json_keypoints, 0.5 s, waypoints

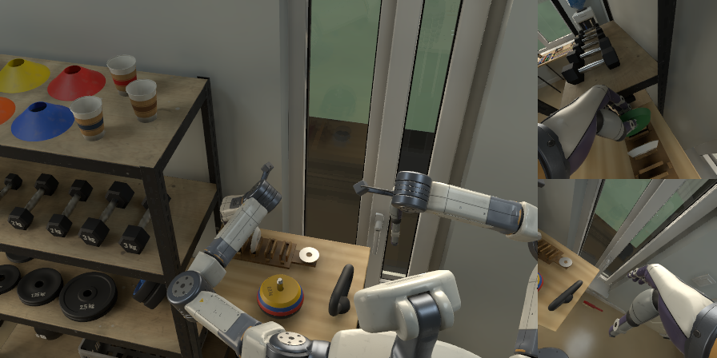R 449 51 390, 0 0 -100, 100 0 0, 96, tips 15 -12 123, 21 106 124, 4 106 125, -13 107 122, -28 104 102. L 621 498 141, 34 -1 -94, -2 -100 0, 5, tips 17 -36 123, 21 -57 125, 6 -55 125, -12 -54 120, -27 -51 108. Base. Camera -564 80 1408, 72 20 -67, 24 -97 -3
{"right": {"points": [449.2, 50.8, 510.3, 391.1, 50.8, 390.3, 507.1, 50.8, 390.3], "thumb": [15.0, -11.9, 123.1], "index": [21.1, 105.6, 124.2], "middle": [4.0, 106.2, 125.3], "ring": [-12.5, 106.7, 121.6], "little": [-28.1, 104.4, 102.2]}, "left": {"points": [579.7, 498.9, 253.7, 620.6, 485.5, 140.9, 621.1, 510.8, 140.9], "thumb": [17.0, -35.9, 123.4], "index": [21.0, -56.8, 125.4], "middle": [6.2, -55.4, 124.9], "ring": [-12.2, -54.0, 120.5], "little": [-27.3, -51.1, 108.3]}, "base": [0.0, 0.0, 0.000]}

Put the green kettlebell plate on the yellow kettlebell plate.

{"right": {"points": [448.4, 50.2, 510.5, 390.4, 50.2, 390.5, 506.4, 50.2, 390.5]}, "left": {"points": [575.9, 505.4, 274.0, 617.7, 486.9, 162.6, 617.5, 506.8, 161.1], "thumb": [20.5, -75.5, 100.9], "index": [19.2, -29.8, 111.5], "middle": [5.3, -42.0, 117.9], "ring": [-11.9, -50.6, 119.1], "little": [-26.3, -51.0, 108.0]}}
